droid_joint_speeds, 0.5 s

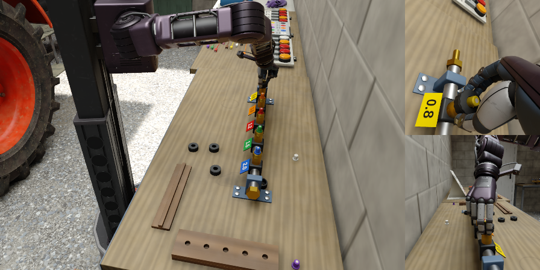R joints 104 19 -127 97 75 -24 39, 519 40 954, 0 0 -100, 62 79 -1, 30, tips 12 17 105, 20 59 106, 6 61 105, -9 33 56, -18 33 50. Torso joints 702. Base. Camera 189 -998 1495, 7 80 -60, 100 -9 0

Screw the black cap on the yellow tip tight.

[-0.25, -0.19, 0.40, 0.13, -0.65, -1.44, 1.90, 0.85, 0.001, 0.025, -0.006, -0.001, -0.009, -0.004, -0.002, -0.009, -0.003, 0.000, 0.000, -0.006, 0.003, 0.000, -0.007, -0.001, 0.000, 0.000, 0.000]
